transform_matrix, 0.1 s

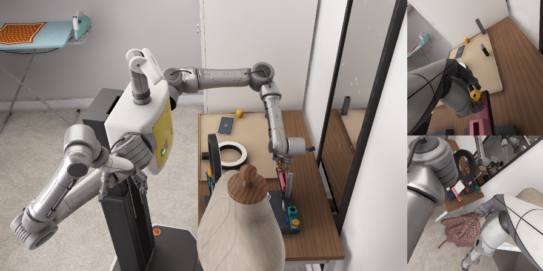R 129 -428 570, -3 -22 -97, 76 63 -17, 104, tips 9 -10 133, 25 112 135, 7 113 135, -11 113 131. L 590 197 153, 1 -2 -100, 53 -85 2, 25, tips 15 -30 134, 26 -70 135, 7 -73 135, -11 -47 60. Base. Camera 588 -1190 1515, -19 73 -65, 98 22 -4
right matrix: -0.654 0.756 -0.034 0.129 0.742 0.632 -0.225 -0.428 -0.149 -0.172 -0.974 0.570; gripper: 0.104; thumb: 0.009 -0.010 0.133; index: 0.025 0.112 0.135; middle: 0.007 0.113 0.135; ring: -0.011 0.113 0.131
left matrix: 0.851 0.525 0.010 0.590 0.525 -0.851 -0.017 0.197 0.000 0.020 -1.000 0.153; gripper: 0.025; thumb: 0.015 -0.030 0.134; index: 0.026 -0.070 0.135; middle: 0.007 -0.073 0.135; ring: -0.011 -0.047 0.060
base: 0.000 0.000 0.000

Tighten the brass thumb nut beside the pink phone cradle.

right matrix: -0.654 0.756 -0.035 0.129 0.742 0.632 -0.225 -0.428 -0.148 -0.173 -0.974 0.570
left matrix: 0.585 0.811 0.008 0.590 0.811 -0.585 -0.017 0.197 -0.009 0.016 -1.000 0.153; gripper: 0.027; thumb: 0.015 -0.029 0.134; index: 0.026 -0.071 0.135; middle: 0.007 -0.074 0.135; ring: -0.011 -0.046 0.060
